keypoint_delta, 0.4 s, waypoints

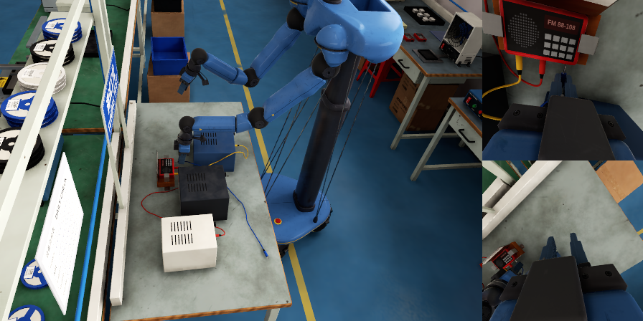R -195 1083 1628, -37 92 13, 35 0 94, 30. L -172 1298 1340, -13 99 -2, -15 0 99, 8. Base. Camera 1352, 6 69 72, 100 -9 0

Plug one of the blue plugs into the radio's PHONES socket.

R500500500 L491500499501500492498500508 B500500500
